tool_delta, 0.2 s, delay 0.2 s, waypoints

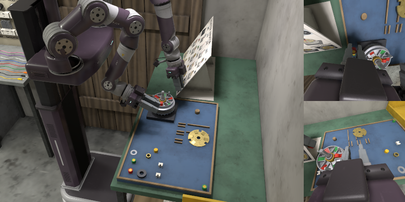R 1 867 985, 87 43 -24, -25 -4 -97, 28. L 114 878 1140, 21 97 -11, -50 1 -87, 17. Base. Camera 1849, -1 65 76, 100 2 0

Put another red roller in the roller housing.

R464652505498418496500 L499534484485575541493 B500500500
